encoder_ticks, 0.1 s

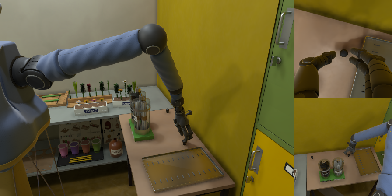R joints 25 112 -72 102 -35 -1 -121, 337 -953 829, 12 -20 -97, -87 -50 -1, 40, tips 0 -32 177, 15 31 178, -15 30 178. Torso joints 713. Base. Camera -865 -853 1603, 91 10 -39, 11 -99 -2
2329,3321,1232,3204,1651,2039,676,40,0,-32,177,15,31,178,-15,30,178,713,0,0,2048

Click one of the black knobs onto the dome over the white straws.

2325,3308,1223,3198,1663,2031,675,40,0,-32,177,15,31,178,-15,30,178,713,0,0,2048
